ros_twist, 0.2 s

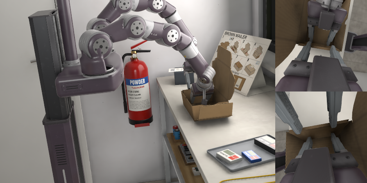R 502 156 32, -2 69 -73, 100 4 1, 66. L 497 187 90, 2 -52 -85, -100 -5 0, 67. Base. Camera 160 -1659 676, 2 95 -30, 99 -6 -10

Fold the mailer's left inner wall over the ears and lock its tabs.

right_twist: {linear: {x: 0.002, y: 0.008, z: 0.005}, angular: {x: 0.00, y: 0.00, z: 0.00}}
right_gripper: {position: 0.066}
left_twist: {linear: {x: 0.001, y: -0.003, z: 0.000}, angular: {x: -0.09, y: -0.04, z: 0.00}}
left_gripper: {position: 0.067}
cmd_vel: {linear: {x: 0.000, y: 0.000}, angular: {z: 0.00}}
